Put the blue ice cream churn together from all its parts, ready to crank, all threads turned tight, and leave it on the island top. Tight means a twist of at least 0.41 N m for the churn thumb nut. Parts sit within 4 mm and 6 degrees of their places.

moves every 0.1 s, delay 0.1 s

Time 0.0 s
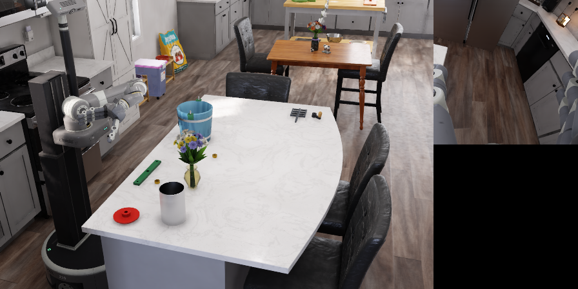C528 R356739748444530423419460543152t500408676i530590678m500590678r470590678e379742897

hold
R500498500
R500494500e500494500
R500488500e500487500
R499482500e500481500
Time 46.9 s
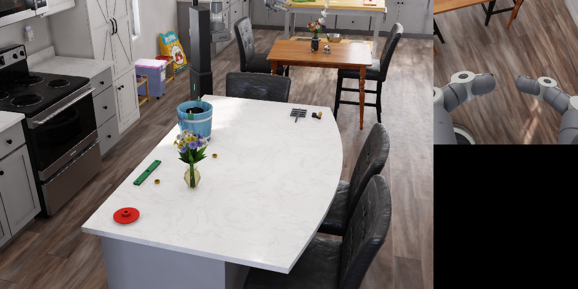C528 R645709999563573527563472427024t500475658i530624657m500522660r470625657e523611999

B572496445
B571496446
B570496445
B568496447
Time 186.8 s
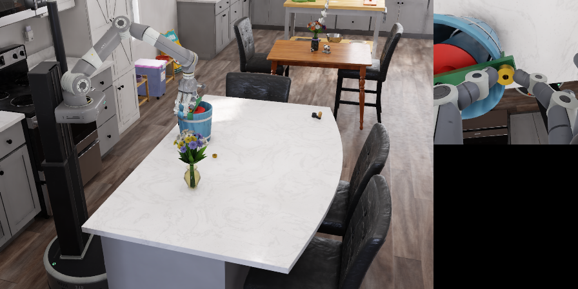C528 R462752841500600500450500413018t500478675i530595676m500520678r470595676e375647870

R500500500500513500500
hold
hold
Rt500524490m500462480
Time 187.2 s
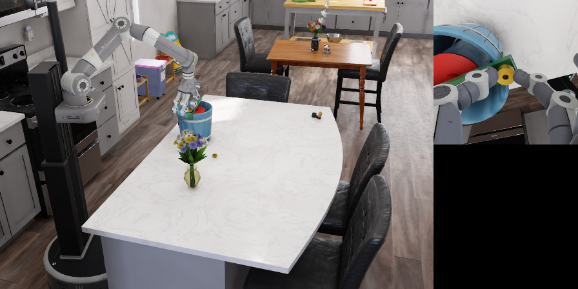C528 R462752841500600500439500421019t500478675i530595676m500520678r470595676e375648871

Rt500508497m500486495
Rt500499500m500501500
Rt500498500m500501500
R500500500t500497500m500502500
Rt500496500m500503500
Rt500494500i500514493m500505499r500514492
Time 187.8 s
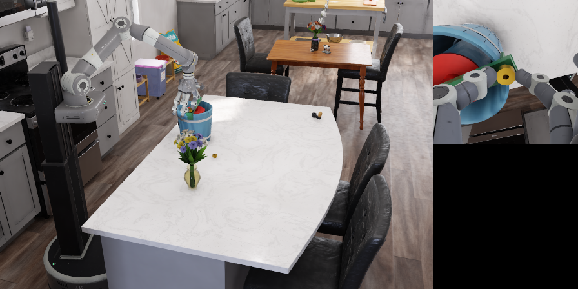C528 R463752841500600500438500421025t500475675i530595676m500523679r470595676e375648871

Rt500496500i500520489r500517491
Rt500499501i500519488m500502500r500516490
Ri500515489r500516489
Ri500510492r500513490
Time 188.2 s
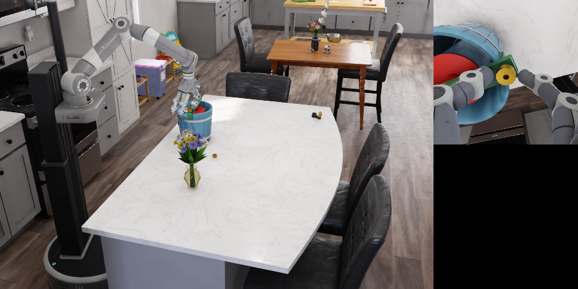C528 R463752841500600500438500421033t500471676i530615665m500527678r470612667e375648871

Ri500507494
Rr500503497
Ri500502498r500502498
Rt500499500r500503497
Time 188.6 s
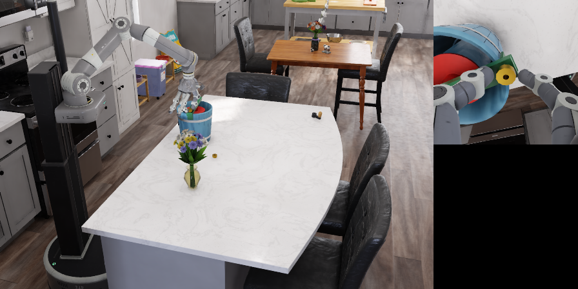C528 R463752841500600500438500421033t500471676i530624657m500527678r470621660e375648871

hold
R500499500
R500498500500496500500r500504496
R500499500500478500500
R500500499500459500500
R500500499500451500500r500503497
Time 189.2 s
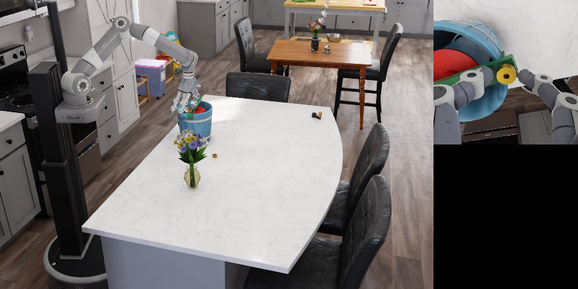C528 R463751841500600500458500409033t500470676i530624657m500527678r470621660e375645867

R499499499500449500500
R499499500500449500500
R500499500500449500500r500503497e501489481
R500500500501449500500
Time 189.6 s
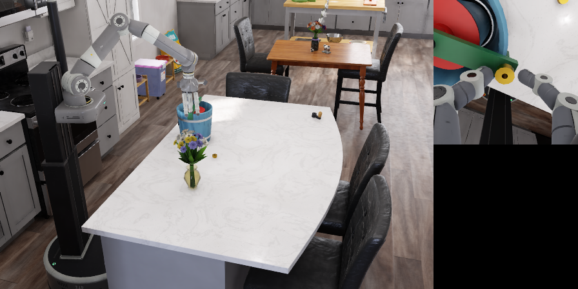C528 R462751841500600500534500406033t500470676i530624657m500527678r470621661e375639858

R500500500501453500500
R500499500500471500500r500503497
hold
R500500501500499500500r500503497
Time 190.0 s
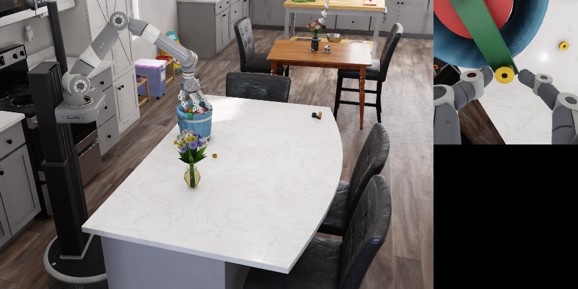C528 R462751841500600500579500438033t500470676i530624657m500527678r470619662e376636853

Rr500503497
Rr500506494
hold
hold
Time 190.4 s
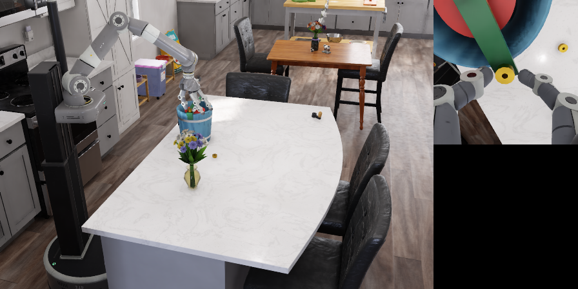C528 R463751841500600500579500438033t500470676i530624657m500527678r470618662e376636853

hold
R500501499
hold
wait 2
R499500501500517500500
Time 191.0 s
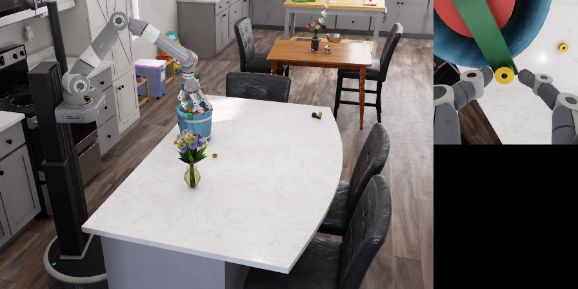C528 R463751841500600500579500438033t500470676i530624657m500527678r470619662e376636853

R499500500500534500500
R500500500500540500500e499509518
R500500500500537500500
R500500502500522500500
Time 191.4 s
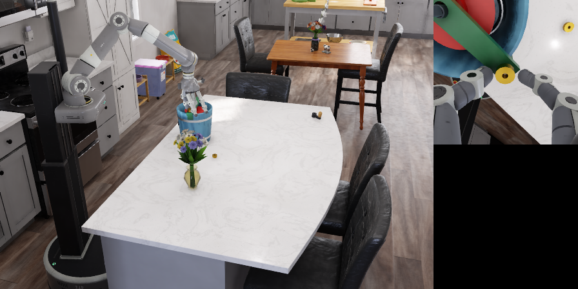C528 R462752841500600500541500409033t500470676i530624657m500527678r470619662e375640859

R500500502500507500500
hold
R500500500
Rt500505500m500495500
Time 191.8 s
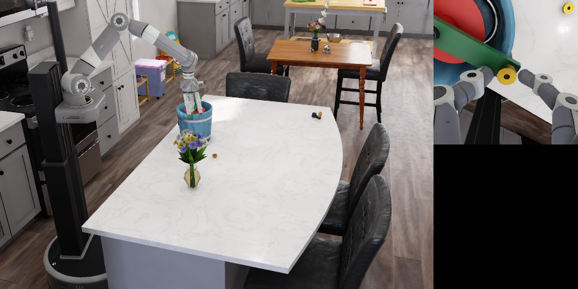C528 R462752842500600500529500404033t500470676i530624657m500527678r470619662e375640860

Rt500506500
Rt500506500m500494500
Rt500506500m500499500
Rt500506500
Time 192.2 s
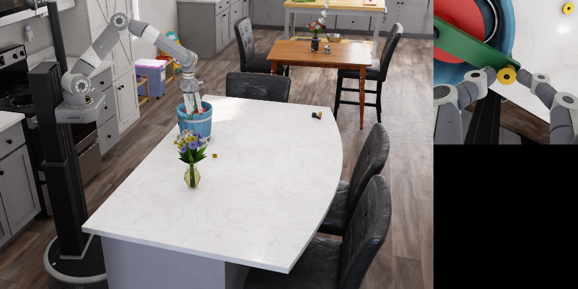C528 R462752842500600500529500404024t500476676i530624657m500524679r470619662e375640860

Rt500506498i500500501m500490497
Rt500517492i500496504m500470487r500503498
Rt500528486i500493506m500454475r500499501
Rt500531483i500493506m500450470r500495504
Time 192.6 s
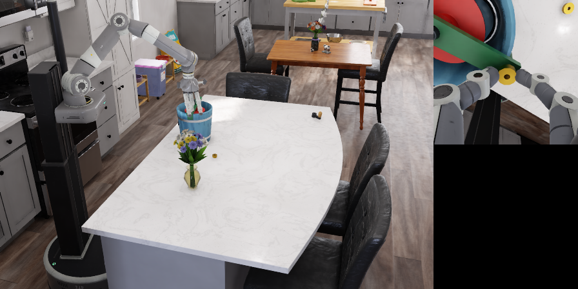C528 R462752842500600500529500404019t500479675i530621660m500522678r470620661e375640860

Rt500531484i500492506r500492506
Ri500492506r500492506
Ri500492506r500494504
Ri500492505r500494504
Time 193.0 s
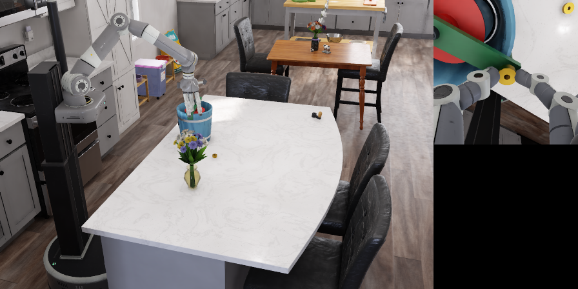C528 R462752842500600500529500404018t500480675i530612667m500522678r470611668e375640860

Ri500492505
Ri500493504r500495503
Ri500493504
R500498500
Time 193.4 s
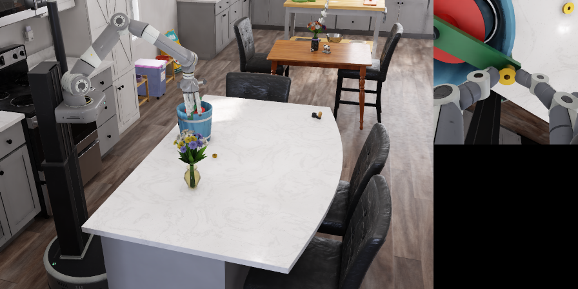C528 R462752842500600500529500404018t500480675i530603673m500522678r470605672e375640860

Ri500496502r500497501
R500498500500500500500
Ri500497501r500496502
Ri500497501r500495502
R500498500500504500500
R500499500500512500500i500498501r500496502
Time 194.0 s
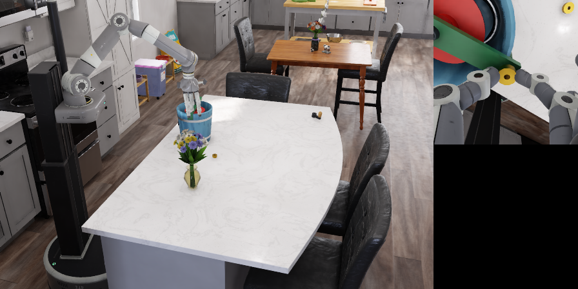C528 R462752842500600500528500404018t500480675i530596676m500522678r470598675e375640861

R500499500500518500500
R500498500500520500500
R500500500500499500500
hold
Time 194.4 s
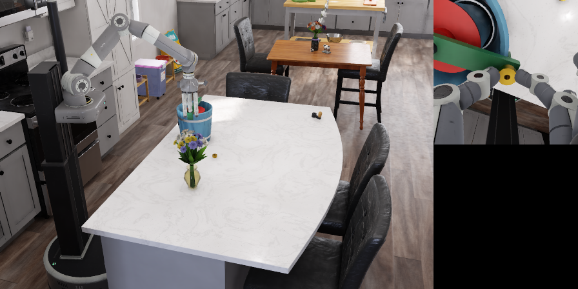C528 R463752842500600500507500400018t500480675i530595676m500522678r470596676e375641862

hold
hold
hold
R499500500500509500500
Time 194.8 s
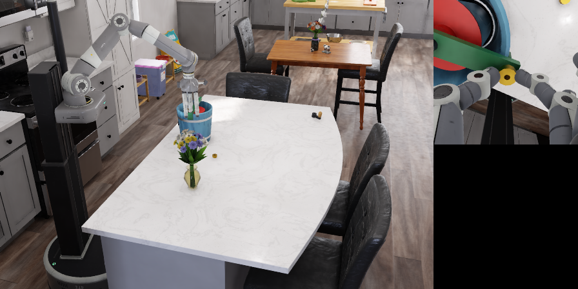C528 R463752842500600500515500401018t500480675i530595676m500522678r470596676e375641862

R500500500500517500500
R500500500500512500500
R499500500500505500500
hold
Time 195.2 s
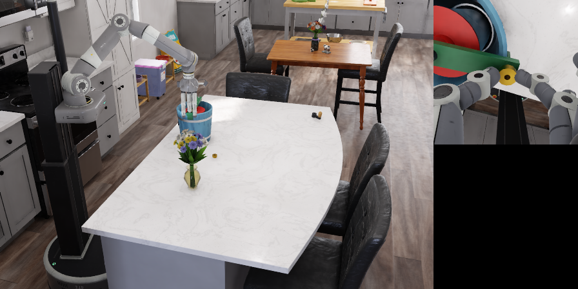C528 R463752842500600500500500400018t500480675i530595676m500522678r470596676e375642863

hold
R500500500500508500500
R500500500500515500500
R499500500500518500500
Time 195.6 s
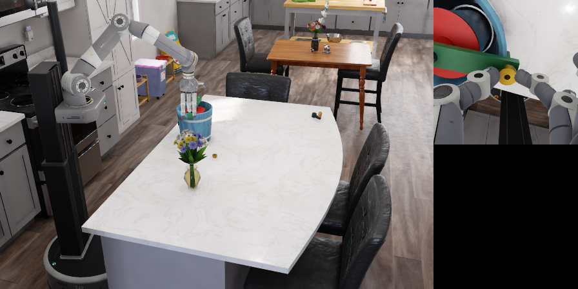C528 R463752842500600500493500400018t500480675i530595676m500522678r470596676e375643864

R499500500500517500500
R499500500500511500500
hold
hold
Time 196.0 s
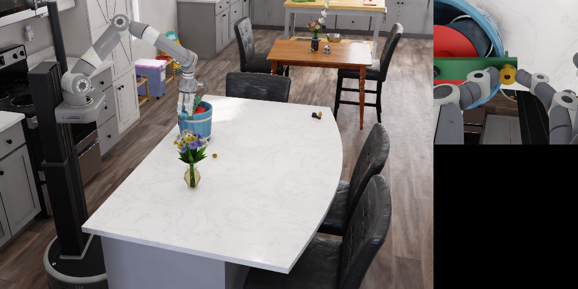C528 R463752842500600500476501403019t500480675i530595676m500522678r470596676e375644866

Rt500523489m500461480r500499500
Rt500508497m500486495
R500500500t500499500m500501500r500501500
Rt500498500m500502500r500501500
Rt500497500m500502500
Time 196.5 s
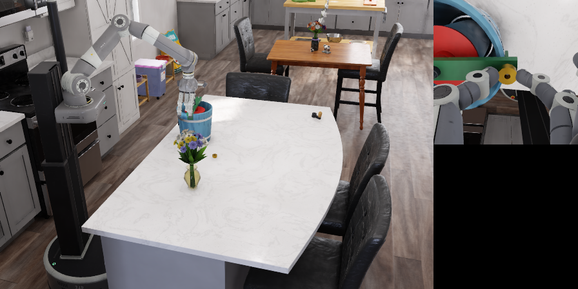C528 R462752842500600500475500403024t500478675i530595676m500525678r470596676e375644866

Rt500496500m500503500
Rt500494500i500514492m500503500r500514492
Ri500519489r500517490
Ri500520488m500500499r500516490
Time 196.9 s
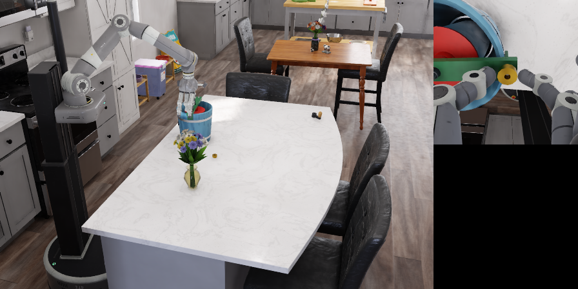C528 R462752842500600500474500403032t500473675i530606670m500528678r470607670e375644866

Ri500516488m500499500r500515489
Ri500511491m500499500r500512491
Ri500507494r500509493
hold
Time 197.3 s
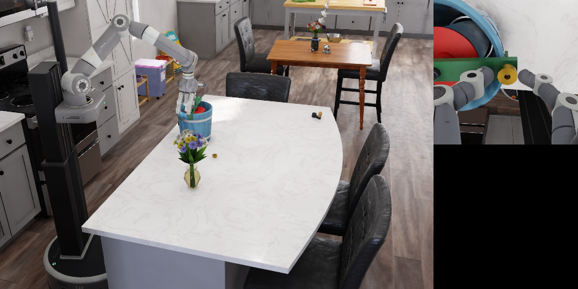C528 R463752842500600500474500403032t500471675i530623658m500527678r470623659e375644866

hold
Rt500498501i500501499m500501500r500501499
hold
R500494500t500498500
R500485499t500499500m500501500
R506480493500497500500t500496500m500504500
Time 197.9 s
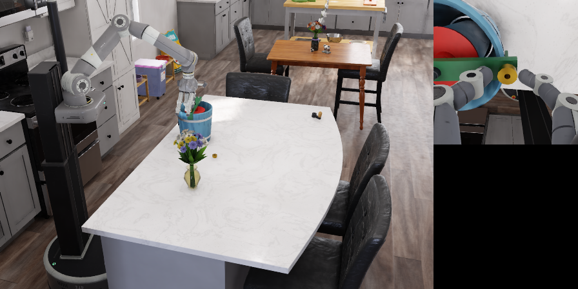C528 R463750842500600500474500403035t500470676i530624657m500528678r470623658e374643866

R516481483500492501500t500497500
R527487473500488501500
R533495466500485500500
R534502465500484500500
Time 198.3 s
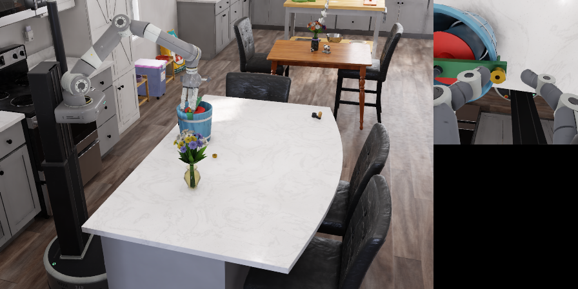C528 R471743833500600500488500401041t500467676i530625657m500531678r470623658e382645857

R532506467500483500500
R528515471500483499500
R522527476501483499500
R517536482501483499500e521524485
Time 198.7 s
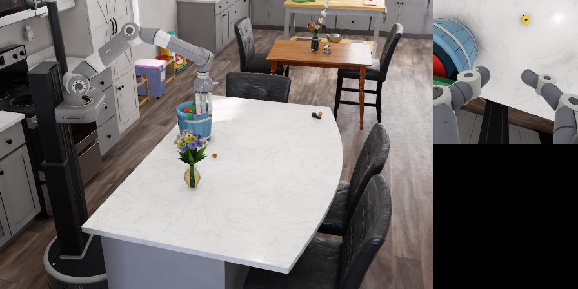C528 R485747820499600500514500401042t500467676i530625657m500532678r470623658e395654846

R515542485500483499500
R513546488500483499500
R511548489500483499500
R510548489500484499500
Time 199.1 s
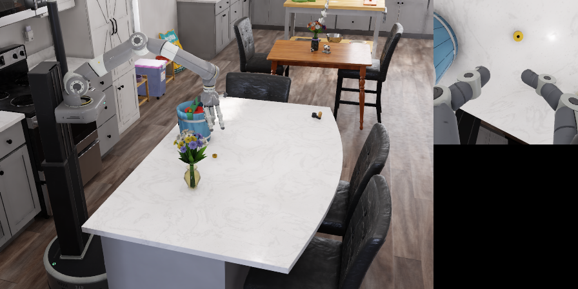C528 R491766814499600500539501408042t500467676i530625657m500532678r470623658e403666840

R509549490500484499500
R509547492500485499500
R507544494500488499500
R504537496500493498500
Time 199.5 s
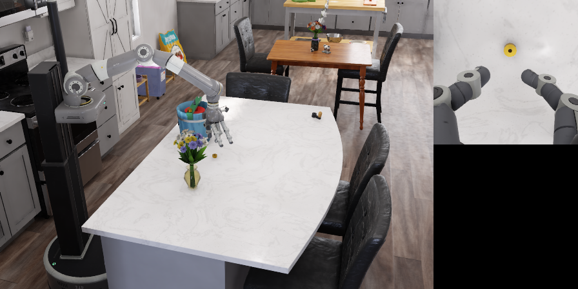C528 R495787809499600500560501420042t500467676i530625657m500532678r470623658e410680833

R501528499500497498500
R500517500
hold
R500501501
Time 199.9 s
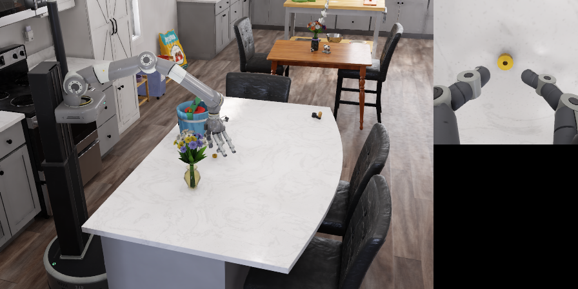C528 R496797808500600500563500423042t500467676i530625657m500532678r470623658e411684833

R500499501500500500500
hold
hold
R500508500
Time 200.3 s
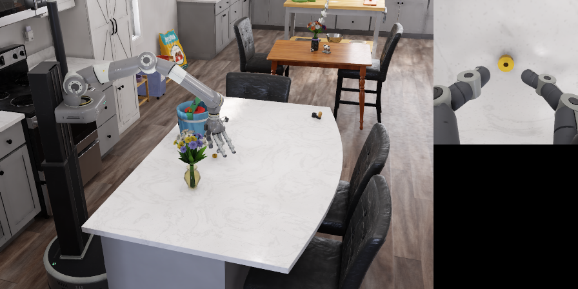C528 R496797809500600500563500423042t500467676i530625657m500532678r470623658e411684833

R500515500
R500519501
R500518501
R500514500
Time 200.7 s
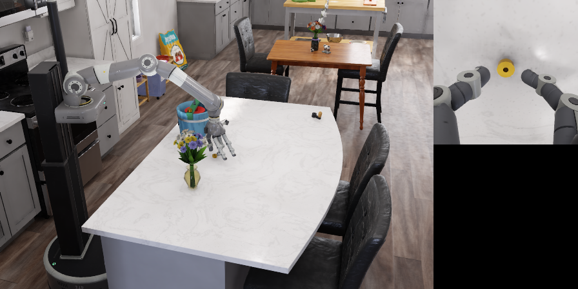C528 R496804809500600500563500423042t500467676i530625657m500532678r470623658e412689832

R500510499
R500505499
hold
hold
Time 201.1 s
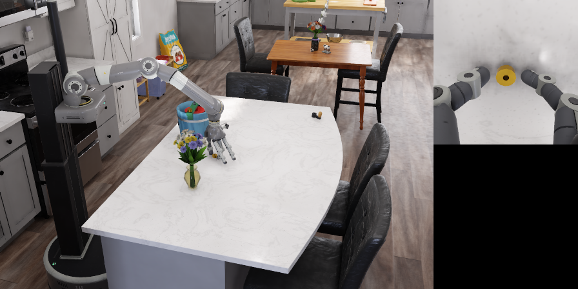C528 R496807809500600500563500423042t500466676i530625657m500531678r470623658e412691832

hold
R500501500
hold
R500502500
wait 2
Rt500508500m500492500
Rt500512500m500488500
Rt500512500m500488500
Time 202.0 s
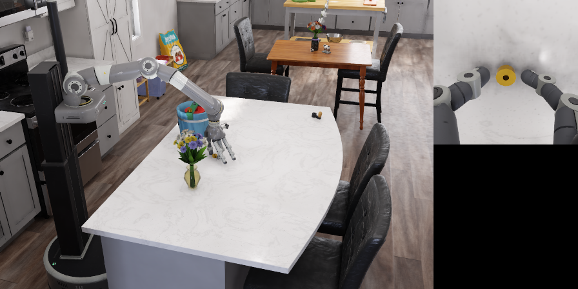C528 R496807809500600500563500423036t500469676i530625657m500528678r470623658e412691832

R500502500t500505499i500498502m500493498r500500499
Rt500509497i500494505m500487495r500497503
Rt500512495i500493506m500483493r500493506
Ri500492506r500492506
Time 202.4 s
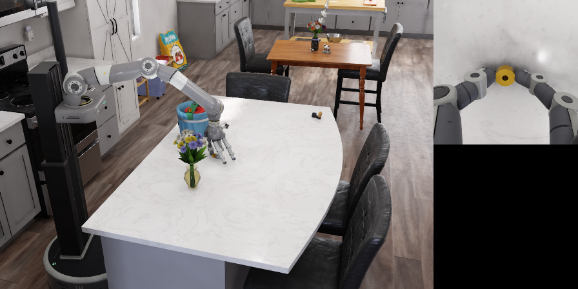C528 R496807809500600500563500423021t500475676i530621660m500520677r470620661e412691832

Rt500512496i500492506r500491506
Ri500492506r500493505
Ri500492505r500492505
Ri500492505r500492505
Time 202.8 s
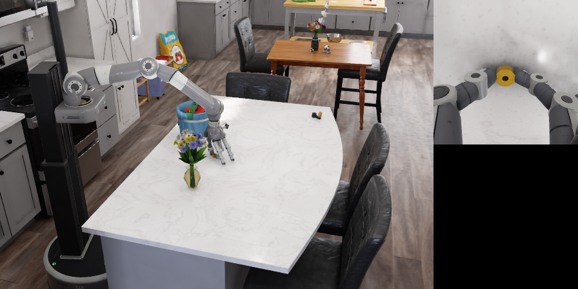C528 R496807809500600500563500423021t500476675i530612667m500520677r470610668e412691832

R500495499i500492505
R500484500i500492505r500495503
R499471503500496497500i500492504r500496502e493473510
R497461508500490494500i500493503
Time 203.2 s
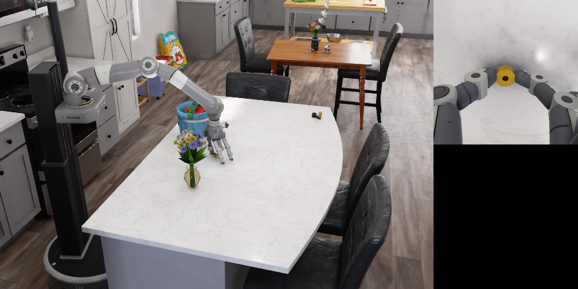C528 R496803809501600500564500423020t500476675i530602673m500520677r470602673e411685833

R496455512500487492500
R495454512499486491500i500497502r500497501
R495455512498485490500
R495455513498484490500r500497501
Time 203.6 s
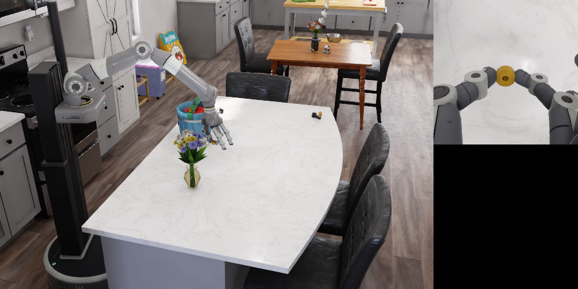C528 R495784814514599501577490437020t500476675i530596676m500520677r470598675e402662837

R495454513498484490500r500497501
R496455513497485491500
R496455513496486491500
R496456514496485490500
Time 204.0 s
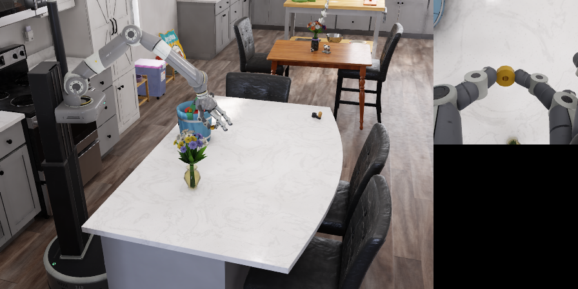C528 R493764820529596502587475458020t500476675i530595677m500520677r470595676e389644837

R495455513496485490500
R495455511495486490500
R495455512494486490500
R495456514494486490500
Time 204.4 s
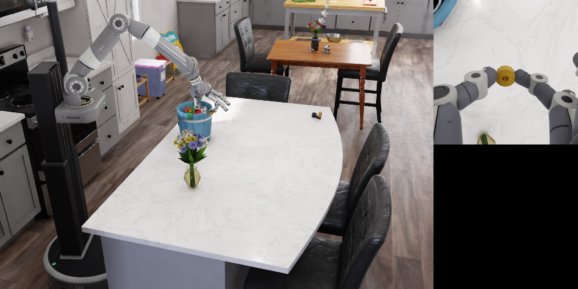C528 R491744825544590504589458480020t500476675i530595677m500520677r470595676e375630834

R496457515494487490500
R495459516493487491500
R494462520492486492500
R493465525492485492500
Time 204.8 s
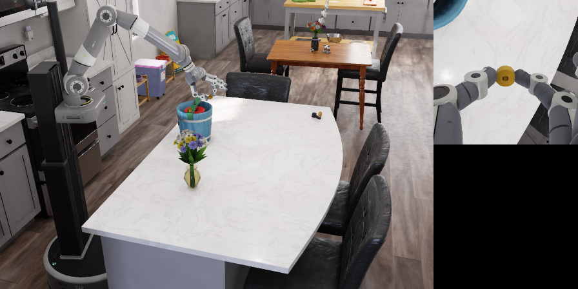C528 R489725832556583505583444504020t500476675i530595677m500520677r470595676e361621832

R492470530493485493500
R491476536493484494500
R489485542493484496500
R488494548493484498500
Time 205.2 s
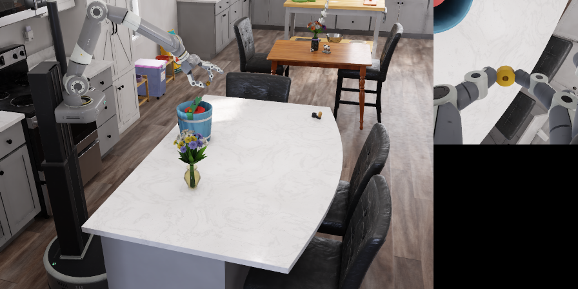C528 R485713847562577511572438529020t500476675i530595677m500520677r470595676e352617832

R488502549493485502500e497501514
R490508546492486506500
R491513541492486508500
R493515535492487510500
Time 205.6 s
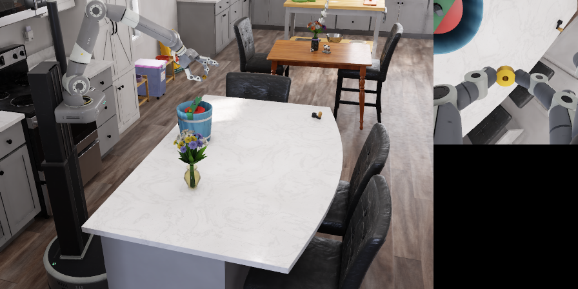C528 R480714867556582515565446552020t500476675i530595677m500520677r470595676e353618839

R494516529492489512500
R495517526492490514500
R496519524492491514500
R497519521492491514500
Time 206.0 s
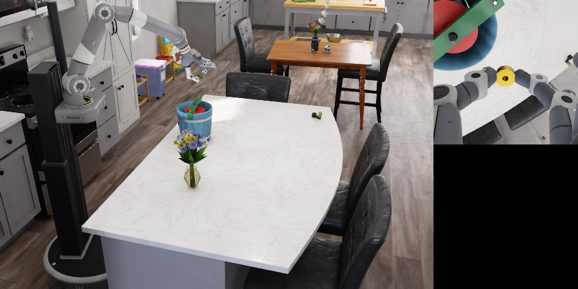C528 R476722880537592512563466569020t500476675i530595677m500520677r470595676e363625847

R497519521493491515500
R497519521494491515500
R497519520495491514500
R497518519495491514500
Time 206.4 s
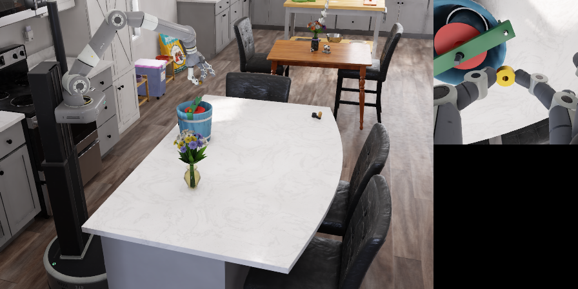C528 R474731889515599504558488581020t500477675i530595677m500520677r470595676e376637854

R498518515496493511500
R499520510498496507500
R498516504500498503500
R498507500500499501500
